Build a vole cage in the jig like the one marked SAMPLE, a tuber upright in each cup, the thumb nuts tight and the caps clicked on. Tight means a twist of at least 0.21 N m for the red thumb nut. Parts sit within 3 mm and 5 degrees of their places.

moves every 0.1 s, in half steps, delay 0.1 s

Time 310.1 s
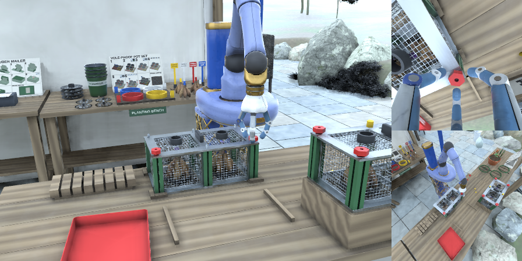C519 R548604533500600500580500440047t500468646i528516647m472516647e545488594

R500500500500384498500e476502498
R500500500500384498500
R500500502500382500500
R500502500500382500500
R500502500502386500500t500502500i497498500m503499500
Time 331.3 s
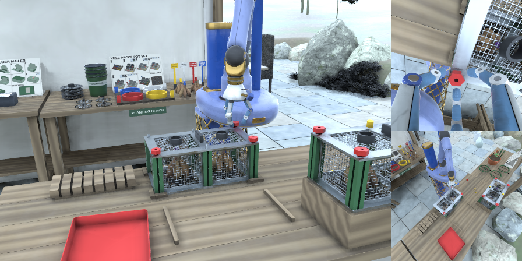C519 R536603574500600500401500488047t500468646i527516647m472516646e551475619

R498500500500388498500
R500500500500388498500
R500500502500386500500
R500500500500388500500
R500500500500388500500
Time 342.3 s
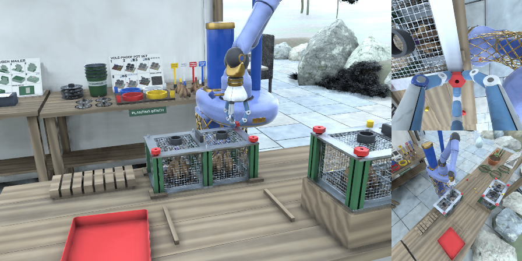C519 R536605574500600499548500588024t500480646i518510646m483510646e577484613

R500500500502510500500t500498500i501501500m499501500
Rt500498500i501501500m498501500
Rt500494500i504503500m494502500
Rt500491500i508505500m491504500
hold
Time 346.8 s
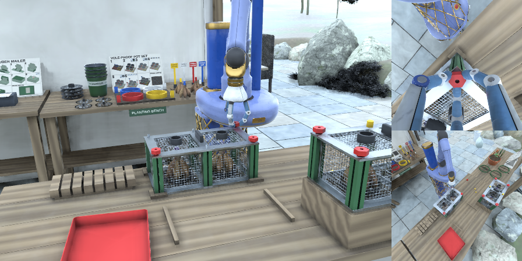C519 R536605574500600500543500410023t500481646i518509646m483510645e547475618

R500498500500614500500
R500498498500614500500
R500498498500614502500
R500498498500616502500t500518491i477489487
R498496498500614502500
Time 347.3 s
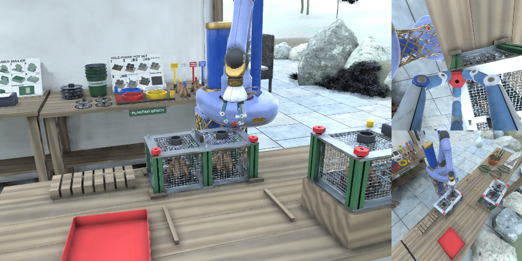C519 R536605574500600500443500418023t500481646i518510646m483510646e551475618

R498496498500614500500e526504500
R498498500500614500500
R498498500500614502500
R498496500500614502500
R498496500500616502500i478489488m520488488
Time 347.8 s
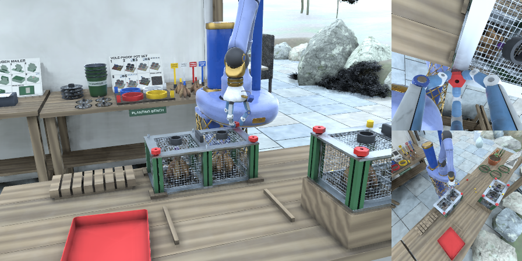C519 R536605574501600500400501507023t500481646i518510646m483510646e557477617

R498498500500616502500
R498496500500614502500
R498496500500614500500
R498498502500614500500
R500496502500614500500t500517491i480489488
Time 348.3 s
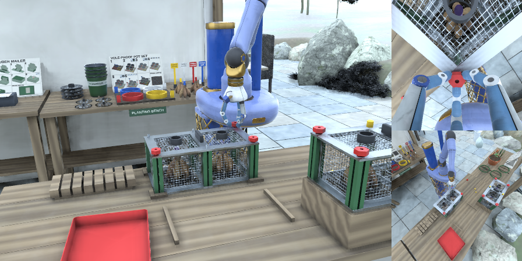C519 R536605574500600500456500590023t500481646i517510646m482510646e566479615

R500496502502614500500e561528490
R500496500502608500500t500513494i485492492m515491492
R500496500500586502500t500505498i494498498m505497498
R500496502500558500500t500499500i500501500m499500500
R500496502500528500500t500499500i500501500
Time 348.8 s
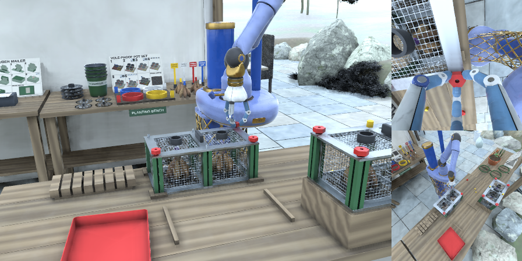C519 R536605574500600500548500588024t500481646i518510646m482510646e580486612

R500498500t500499500i501501500m498500500
Rt500498499i501501499m498501499
Rt500494499i504503499m495503499
Rt500489500i508505500m492505500
Rt500491501
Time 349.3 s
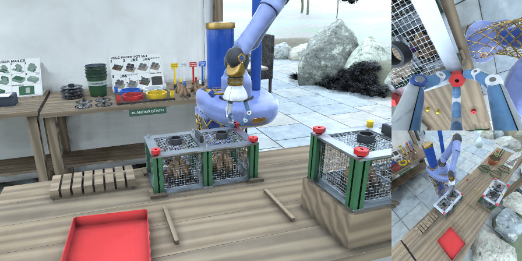C519 R536605574500600500559500581031t500477646i521512646m479511646e582487612

Ri505503501
R500500500500498500500t500499500
R500498500500484500500
R500498500500462500500
R500498500500428500500
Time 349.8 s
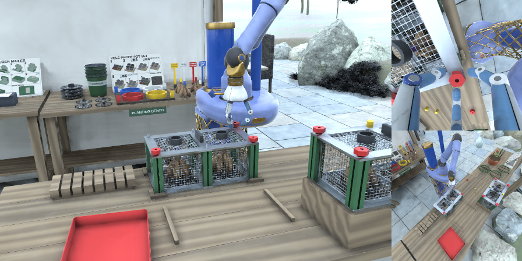C519 R536605574500600500555500583047t500468647i528516647m472515646e581486613

R500500502500398500500
R500500502500386500500
R500500500500384500500
R500498500500384500500
R498498500500382500500
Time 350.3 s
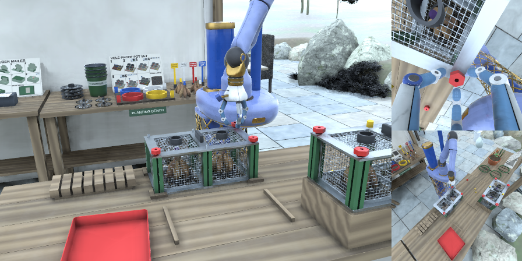C519 R536605574500600500472500596047t500468647i528516647m472516646e570480615

R498498500500382498500
R500500500500382498500
R500500498500384500500
R500500500500384500500
R500498500500384498500
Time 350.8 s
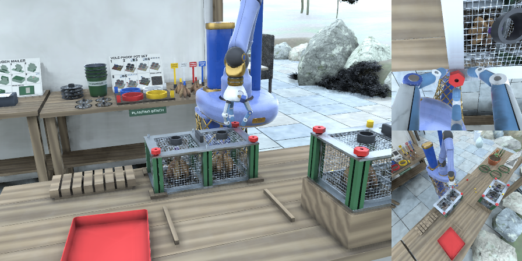C519 R536605574500600500402500521047t500468647i528516647m472516646e558477617

R498498500500382498500
R500498500500382500500
R500500500500382500500
R500500500500382498500
R498500500500384498500
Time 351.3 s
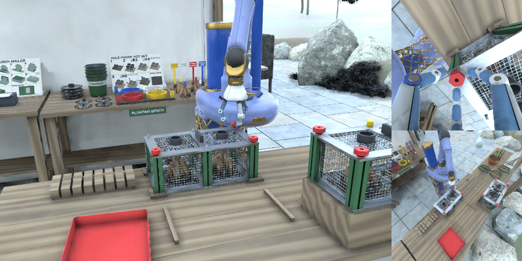C519 R536604574500600500435500424047t500468647i528516647m472516646e552475618

R500500500500382500500
R500500500500382500500
R500498500500382500500
R500498500500384500500
R500500500500384500500
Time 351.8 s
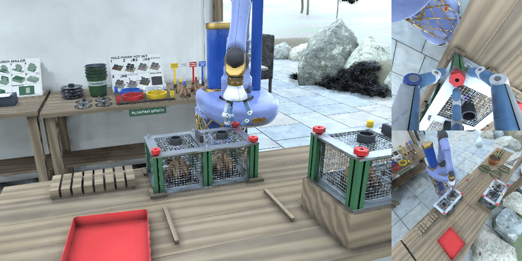C519 R536604574500600500535500406047t500468647i528516647m472516646e547475619

R500500500502382500500
R500500500502382498500
R500500500500382498500
R500500500500382500500
R500498500500382500500
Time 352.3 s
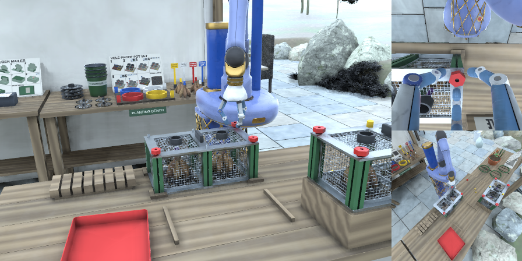C519 R536604574500600500599500485047t500468647i528516647m472516646e543475619

R500500500500382500500
R500502500500386498500t500503500i497498500m502499500
R500504500500406498500t500508500i492496500m507497500
R500504500500432500500t500512500i489494500m510495500
R500502500500464500500t500510500i491495500m510495500
